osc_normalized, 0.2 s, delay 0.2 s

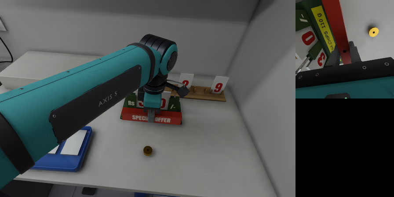R 455 -145 81, 0 0 -100, -99 -17 0, 24. Camera 102 -206 497, 71 15 -69, 25 -97 4

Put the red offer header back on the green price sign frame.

[0.180, 0.030, 0.190, 0.000, 0.000, 0.000, 0.75]
